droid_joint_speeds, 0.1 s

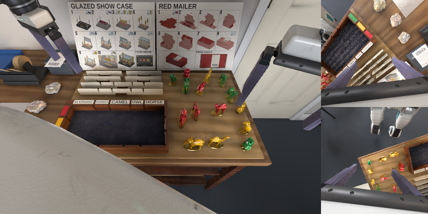R joints 102 29 -83 100 -77 101 -107, 429 -99 246, 0 0 -100, 0 100 0, 128. L joints 24 95 -15 96 99 -94 -3, 375 526 199, 7 -8 -99, 15 99 -7, 128. Torso joints 338. Base. Head 27 53. Camera 136 34 519, 54 28 -79, 46 -89 0

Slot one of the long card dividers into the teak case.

[-0.04, 0.01, -0.03, 0.04, -0.04, -0.04, 0.01, 0.00, -0.01, -0.52, -0.04, 0.04, -0.36, -0.05, -0.49, 0.00, 0.026, 0.000, 0.000, 0.00, 0.00, 0.00]
